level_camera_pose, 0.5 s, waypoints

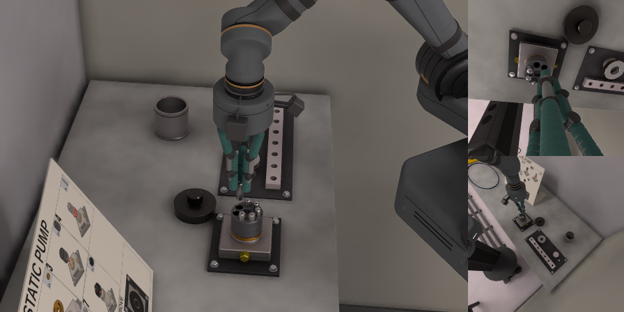R 38 887 1058, 0 100 1, -76 0 65, 10. Camera 1880, 2 62 79, 100 -3 0
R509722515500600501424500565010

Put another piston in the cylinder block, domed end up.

R509725515500600500422500562006
